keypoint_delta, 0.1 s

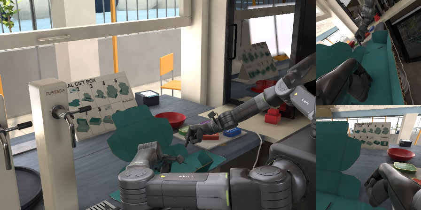R 119 695 1541, -57 77 -28, -60 -16 78, 0, tips 21 44 80, 18 47 124, 6 43 74, -10 40 66, -23 39 60. L 22 714 1274, 6 98 19, -32 19 -93, 0, tips 21 -44 80, 18 -46 124, 6 -43 75, -10 -40 66, -22 -39 60. Base. Camera 729, -1 31 95, 100 2 0

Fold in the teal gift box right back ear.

R499501500499500500499500500t500500500i500500500m500500500r500500500l500500500 L500515499499500493499501494t501500500i500500500m500500500r500500499l500500500 B500500500
